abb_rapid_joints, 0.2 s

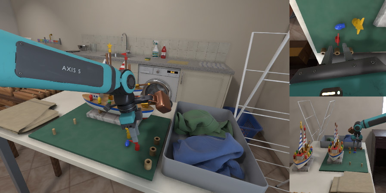R joints 10 3 108 -15 63 68, 675 -154 82, 8 -24 -97, 95 31 0, 31. Base. Camera 276 -338 443, 86 33 -40, 38 -92 5
MoveAbsJ [9.5,2.6,108.1,-14.8,62.7,68.2], vmax, fine, tool0;
g_MoveTo 31.0;
Set_base [0.0,0.0,0.0];

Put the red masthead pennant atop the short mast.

MoveAbsJ [9.8,3.2,109.1,-14.9,61.2,68.4], vmax, fine, tool0;
